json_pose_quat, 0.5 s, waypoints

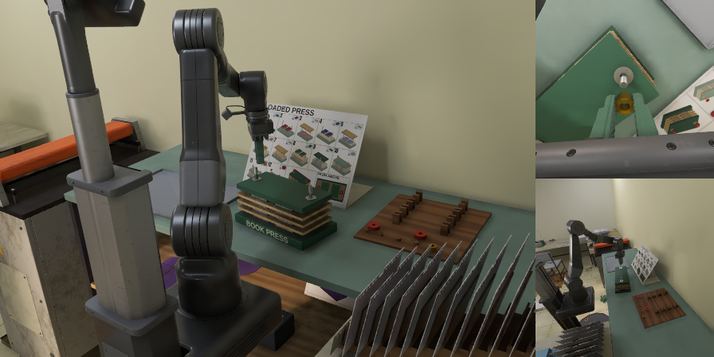R 506 177 193, 0 0 -100, 71 71 0, 20. Base. Camera -685 -765 760, 73 56 -39, 59 -81 -7
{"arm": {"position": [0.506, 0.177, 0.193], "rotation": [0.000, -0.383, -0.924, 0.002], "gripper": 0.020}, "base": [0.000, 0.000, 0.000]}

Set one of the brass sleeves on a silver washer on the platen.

{"arm": {"position": [0.499, 0.185, 0.185], "gripper": 0.000}}
